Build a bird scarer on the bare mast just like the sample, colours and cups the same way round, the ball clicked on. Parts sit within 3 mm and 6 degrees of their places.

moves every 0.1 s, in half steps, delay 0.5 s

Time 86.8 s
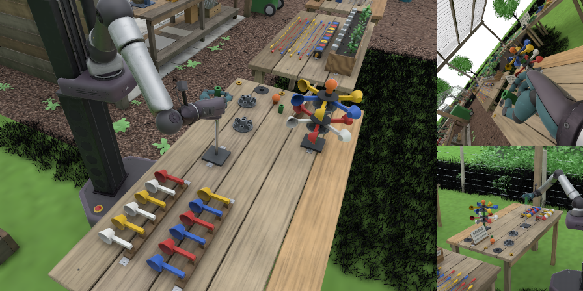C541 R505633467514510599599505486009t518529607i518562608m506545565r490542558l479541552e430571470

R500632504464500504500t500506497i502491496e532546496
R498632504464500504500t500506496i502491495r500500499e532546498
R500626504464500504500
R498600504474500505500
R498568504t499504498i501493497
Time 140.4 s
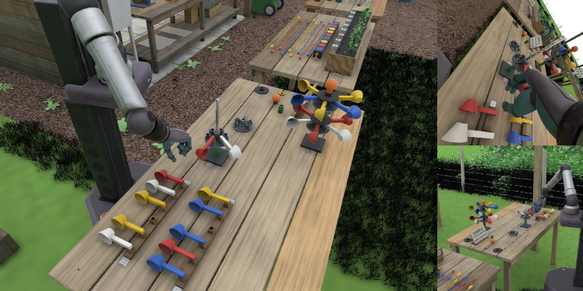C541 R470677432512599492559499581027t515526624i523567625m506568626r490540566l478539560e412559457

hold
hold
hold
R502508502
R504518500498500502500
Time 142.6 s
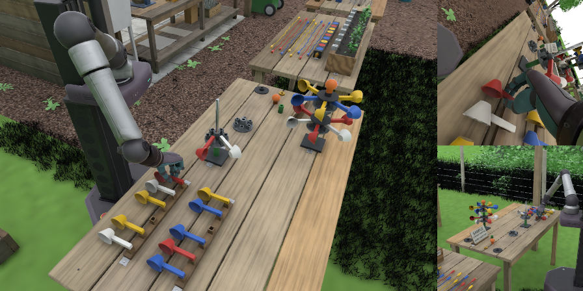C541 R465696428518598490546501589008t515534624i523557625m506558625r490540565l479539559e410574444

R530412499500538500500
R552400497502552500500
R576398496502562500500r499501498l500501499
R598406495502568500500
R612416493500570500500
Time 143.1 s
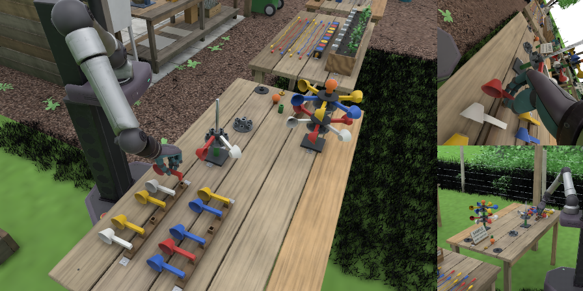C541 R465687428518598489549501587007t515535624i523557625m506557625r490540560l479539554e409567449

R622430498500572500500r500502499l500501499
R626440502500572498500
R626452510500574498500
R619460518500574498500
R607470525500572498500
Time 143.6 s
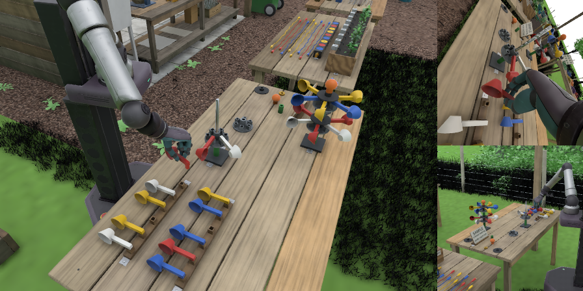C541 R476668427512598484577501564007t515535624i523557625m506557625r490540557l479540552e410555461

R595478533500570498500
R578486538500566498500
R564490541498562498500
R552494545498558500500
R544496546498558500500
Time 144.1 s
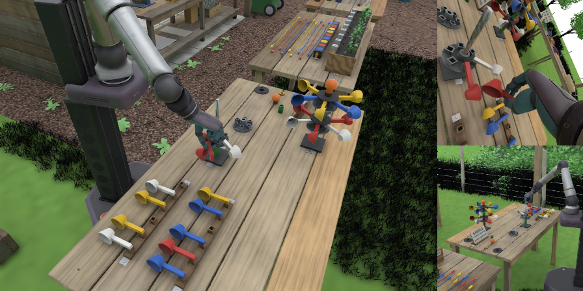C541 R501656427502598481598501518007t515535624i523557625m506557625r490542556l478541551e423549473

R536498550500558500500
R531500554500560498500
R525502559498562498500
R521506563498566498500e583584682
R515508569498570500500
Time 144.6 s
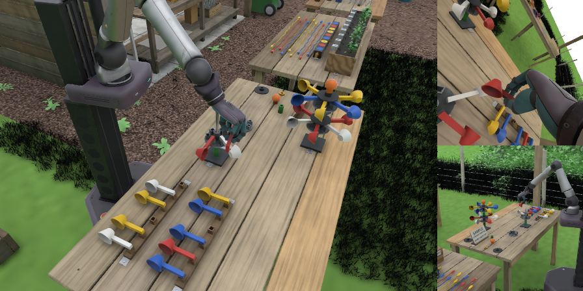C541 R517654434494598483596501472007t515535624i523557625m506557625r490542556l478541551e441547493

R511512573498572498500
R506516574498574498500
R501524572498574498500
R495534568498572498500
R491542560498568500500
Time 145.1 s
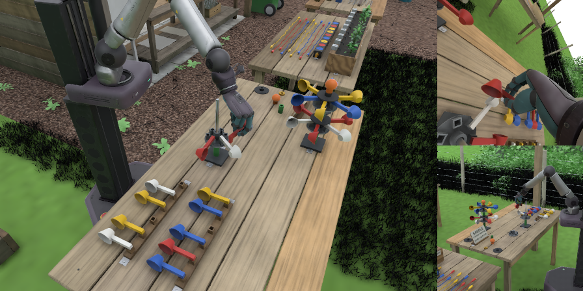C541 R523655445488598488575501434007t515535624i523557625m506557625r490542556l478541551e459556525

R490546544500556500500
R493544528500544500500
R493532512
R496516504500512500500
R496506500
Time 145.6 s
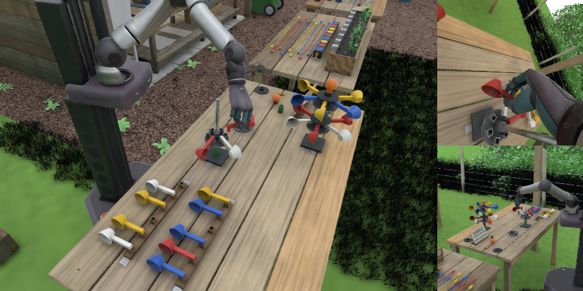C541 R525660461484599494533500406007t515535624i523557625m506557625r490542556l478541551e469579554

hold
hold
hold
hold
hold
